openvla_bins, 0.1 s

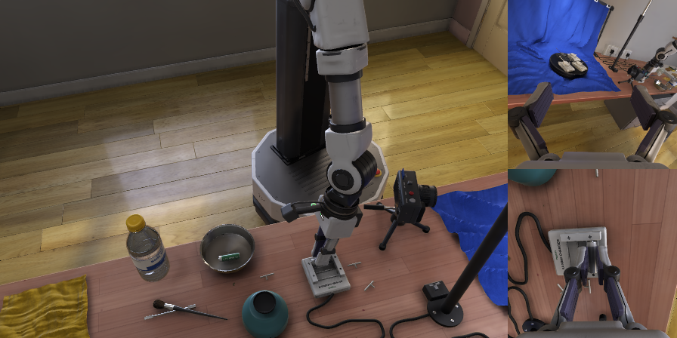R 136 174 835, -14 79 60, -20 -62 76, 11. L 768 -368 1003, -23 76 -61, -93 -35 -7, 96. Camera 1473, -4 -69 -72

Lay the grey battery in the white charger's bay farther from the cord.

129 131 130 127 125 131 0 128 128 128 128 128 128 255
